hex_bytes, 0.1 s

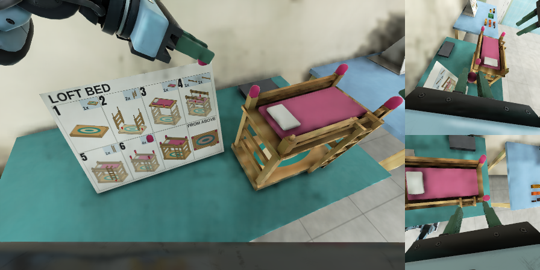R 360 159 224, 12 88 46, 84 -33 43, 46. L 0 143 295, 76 56 32, 37 2 -93, 21. Base. Head 0 53. Camera 505, 0 80 60, 100 0 0

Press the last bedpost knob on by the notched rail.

80080080080080080094484E9228B98097C280EFCF800800800800800
